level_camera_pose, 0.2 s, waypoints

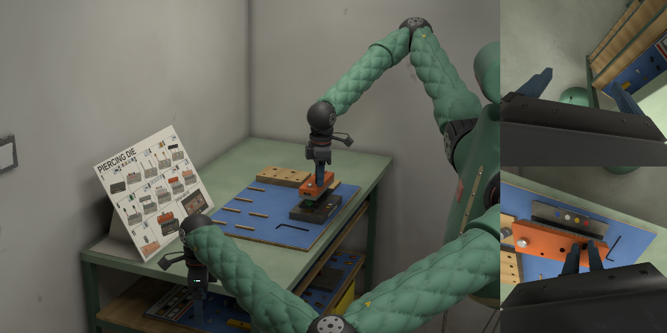R 210 829 2056, 0 100 0, 9 0 -100, 16. L -129 963 1552, 0 100 0, 0 0 100, 110. Base. Camera 960, 0 35 94, 100 0 0
R552707764500600500509500400016 L468741638500600500500500600110 B500500500

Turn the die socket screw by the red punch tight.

R552707764500600500555500417016
